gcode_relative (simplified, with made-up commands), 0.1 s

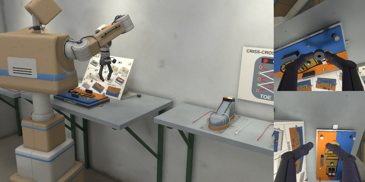R 349 -240 162, 0 0 -100, -96 28 0, 30, tips 0 -23 146, 0 24 146. L 285 36 92, 17 -11 -98, 60 80 1, 23, tips 0 20 145, 0 -19 146. Base. Camera -1235 -1091 593, 89 36 -28, 37 -93 0

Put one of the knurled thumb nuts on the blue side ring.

T1 G91 G1 X-0.3 Y-0.6 Z0.0
T2 G91 G1 X-4.5 Y-5.7 Z-5.1 A-0.1 B-0.1 C0.3 S7.8
